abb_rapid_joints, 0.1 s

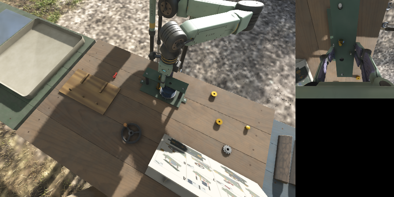R joints -72 101 75 118 72 98 51, 624 78 929, 0 0 -100, -98 18 0, 55. Torso joints 617. Base. Camera 989 116 1496, -39 -14 -91, -29 96 -2
MoveAbsJ [-72.3,101.4,74.6,118.5,72.4,97.7,51.5], vmax, fine, tool0;
g_MoveTo 55.2;
Set_torso [617.1];
Set_base [0.0,0.0,0.0];

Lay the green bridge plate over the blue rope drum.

MoveAbsJ [-72.3,101.4,74.6,118.4,72.4,97.7,51.4], vmax, fine, tool0;
g_MoveTo 45.7;
Set_base [-0.1,0.0,0.0];
